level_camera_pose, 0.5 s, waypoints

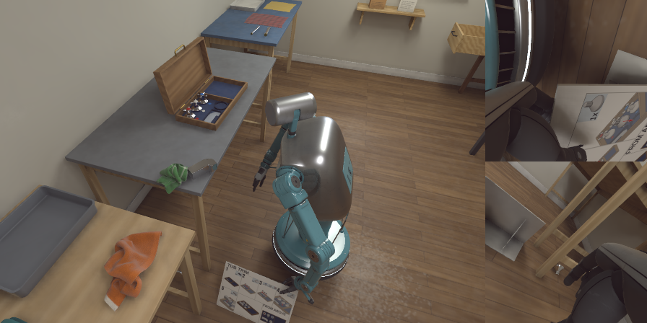R 115 1447 1258, -16 97 -20, -59 -26 -76, 40, tips 15 9 125, 15 84 125, 7 44 74. L 234 1587 659, -73 67 -15, -29 -50 -82, 24, tips 16 -27 124, 21 -66 125, 4 -66 125. Base. Camera 1824, 1 69 72, 100 -1 0
R529862565484597480441474424040t500500500i500500500m500500500 L558897415427567485471450418024t500500500i500500500m500500500 B500500500

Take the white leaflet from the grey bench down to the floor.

L553898416427567485471450418024
